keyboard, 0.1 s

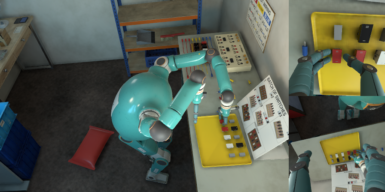R 150 1035 813, 0 100 0, 18 0 98, 126, tips 0 -75 146, 12 74 147, -12 74 147. L 351 1338 945, 0 100 0, 1 0 -100, 30, tips 0 24 145, 12 -23 147, -12 -23 147. Base. Camera 2188, -9 74 67, 99 12 0

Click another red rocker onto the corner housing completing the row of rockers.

L> x7 thumb 0 -2 0 index 0 2 0 middle 0 2 0
